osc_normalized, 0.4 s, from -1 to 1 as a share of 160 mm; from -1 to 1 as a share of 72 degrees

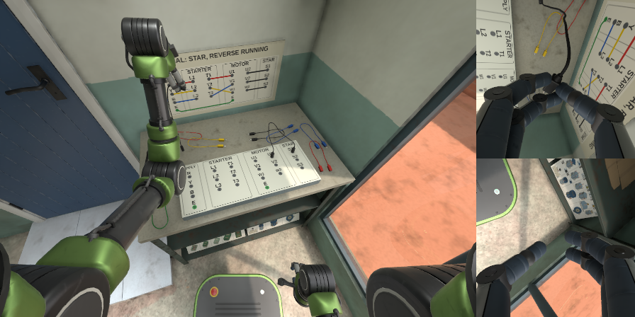R 190 -222 696, 43 -7 -90, 89 -16 43, 22, tips 0 -20 146, 12 19 147, -12 19 146. L 706 201 1189, 33 -12 -94, 90 35 27, 0, tips 0 9 145, 12 -13 147, -12 2 143. Base. Head 0 53. Camera 107 0 1551, 60 0 -80, 0 -100 0

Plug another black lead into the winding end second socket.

[0.000, 0.000, 0.000, 0.000, 0.000, 0.000, 0.65, 0.000, 0.000, 0.000, 0.000, 0.000, 0.000, 0.000, 0.000, 0.000, 0.000, 0.000, 0.000, 0.000, 0.000, 0.000, 1.00, 0.000, 0.000, 0.000, 0.000, 0.000, 0.000, 0.000, 0.000, 0.000, 0.000, 0.000, 0.000, 0.000, 0.000]
